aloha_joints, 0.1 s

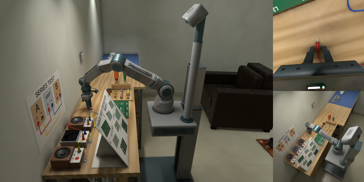R joints -4 54 -28 80 26 57 -18, 639 -128 28, -7 1 -100, 20 98 0, 28. Torso joints 536. Base. Camera 319 1203 779, -4 -91 -42, -100 4 1
[-0.076, 0.941, -0.488, 1.389, 0.460, 1.001, -0.312, 0.25, 0.536, 0.000, 0.000, 0.000]

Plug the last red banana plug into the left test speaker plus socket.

[-0.074, 0.950, -0.486, 1.389, 0.466, 0.993, -0.303, 0.25, 0.536, 0.000, 0.000, 0.000]
